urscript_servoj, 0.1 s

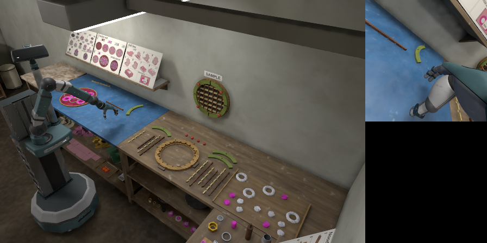R joints -74 22 115 7 0, 195 528 100, 0 0 -100, 28 96 0, 81, tips 15 -1 124, 24 94 125, 6 95 125. Torso joints 514. Base. Camera 1810 -590 1393, -49 65 -59, 80 60 -1
servoj([-1.2929, 0.3771, 2.0040, 0.1143, 0.0022])
rq_move(41)
set_thumb([0.015, -0.001, 0.124])
set_index([0.024, 0.094, 0.125])
set_middle([0.006, 0.095, 0.125])
set_torso([0.514])
set_base([0.000, 0.000, 0.0000])

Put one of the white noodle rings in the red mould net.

rq_move(40)
set_thumb([0.015, -0.002, 0.124])
set_index([0.024, 0.095, 0.125])
set_middle([0.006, 0.096, 0.125])
set_base([0.062, 0.000, 0.0004])
